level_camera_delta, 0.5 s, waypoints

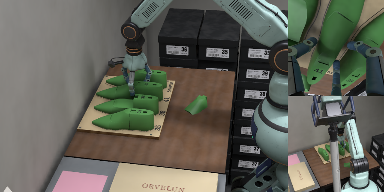R -74 997 1571, -2 100 7, 21 -6 98, 67, tips 0 -54 147, 30 19 147, -29 19 148. Base. Camera 1858, -2 56 83, 100 4 0

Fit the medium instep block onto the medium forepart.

R500481498500500500501t500501500i501500500m499500500 B500500500
